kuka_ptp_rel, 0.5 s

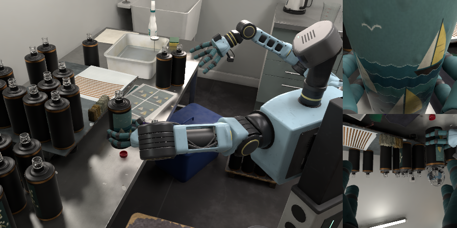R joints 91 22 -65 87 98 -60 -100, 524 103 325, 22 80 -56, -96 26 0, 112, tips 19 -66 131, 19 66 131, -19 66 131, -19 -66 131. L joints 7 107 -49 135 -25 -72 -139, 456 477 132, 87 48 -12, 48 -88 1, 74, tips 18 44 131, 19 -46 133, -19 -46 132, -19 45 133. Torso joints 564. Camera -479 790 885, 72 -41 -57, -47 -88 5

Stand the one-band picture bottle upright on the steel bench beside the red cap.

R: PTP_REL {A1 -0.02, A2 0.06, A3 0.02, A4 0.06, A5 0.01, A6 0.00, A7 0.00}
L: PTP_REL {A1 -0.03, A2 -9.72, A3 1.58, A4 -7.42, A5 8.39, A6 -13.11, A7 -4.40}
L: GRIP(59.0)
